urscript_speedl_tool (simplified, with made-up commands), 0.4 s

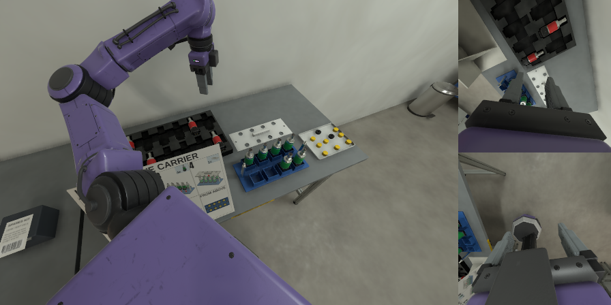R 583 336 -6, 0 100 0, 55 0 -84, 94. L -80 337 510, 0 100 0, 24 0 97, 45. Base. Head 38 56. Camera 668, 0 83 56, 100 0 0

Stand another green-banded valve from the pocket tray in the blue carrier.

right: speedl(in_tool([0.001, -0.002, 0.000, 0.00, 0.00, 0.00]), a=5)
right: rq_move(0)
left: speedl(in_tool([0.004, 0.000, 0.000, 0.01, -0.01, -0.02]), a=5)
left: rq_move(132)
set_base([0.137, 0.008, 0.327])
set_head([0.00, 0.00])
